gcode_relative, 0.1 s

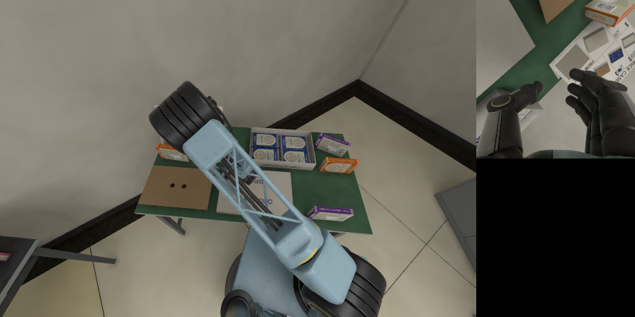R 541 458 151, 56 55 -62, 7 71 70, 45, tips 0 -35 176, 30 33 178, 0 33 178, -30 33 178. Base. Camera 7 226 1018, 52 17 -84, 32 -95 0

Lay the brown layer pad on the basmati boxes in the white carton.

G91 G1 X-17.0 Y20.3 Z-3.0 A-2.6 B1.0 C3.1 S45.3
